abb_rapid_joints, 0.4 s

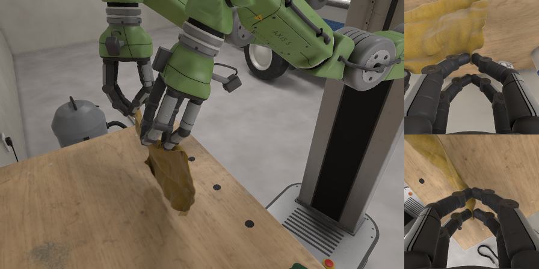R joints 4 56 38 32 118 158 155, 699 -209 1088, 17 10 -98, 71 -70 5, 0, tips 19 -4 147, 18 6 148, -18 9 147, -18 -7 147. L joints -22 63 20 44 138 122 43, 738 -70 1099, 44 -18 -88, 45 89 3, 0, tips 18 6 148, 18 -9 148, -18 -5 148, -18 5 148. Torso joints 642. Camera 943 247 1364, -56 -59 -58, -71 70 -3
T_ROB_R: MoveAbsJ [3.6,56.5,38.1,32.0,118.0,158.3,155.2], vmax, fine, tool0;
T_ROB_R: g_MoveTo 0.0;
T_ROB_R: Set_thumb [18.6,-4.2,146.9];
T_ROB_R: Set_index [18.4,5.6,147.8];
T_ROB_R: Set_middle [-18.4,9.1,147.5];
T_ROB_R: Set_ring [-18.4,-6.5,147.3];
T_ROB_L: MoveAbsJ [-22.1,62.8,20.4,44.0,138.0,122.4,43.0], vmax, fine, tool0;
T_ROB_L: g_MoveTo 0.0;
T_ROB_L: Set_thumb [18.2,5.8,148.0];
T_ROB_L: Set_index [18.4,-8.7,147.7];
T_ROB_L: Set_middle [-18.4,-5.1,147.9];
T_ROB_L: Set_ring [-18.4,4.8,148.1];
Set_torso [642.4];

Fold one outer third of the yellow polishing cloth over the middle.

T_ROB_R: MoveAbsJ [2.9,37.3,55.7,34.0,112.5,164.7,150.0], vmax, fine, tool0;
T_ROB_R: Set_thumb [18.6,21.0,130.7];
T_ROB_R: Set_index [18.4,-31.8,121.3];
T_ROB_R: Set_middle [-18.4,-27.8,122.9];
T_ROB_R: Set_ring [-18.4,30.0,121.8];
T_ROB_L: MoveAbsJ [-22.3,50.7,28.4,49.7,132.1,133.3,36.5], vmax, fine, tool0;
T_ROB_L: Set_thumb [18.2,-22.7,130.0];
T_ROB_L: Set_index [18.4,29.3,121.7];
T_ROB_L: Set_middle [-18.4,33.5,120.9];
T_ROB_L: Set_ring [-18.4,-33.8,120.0];
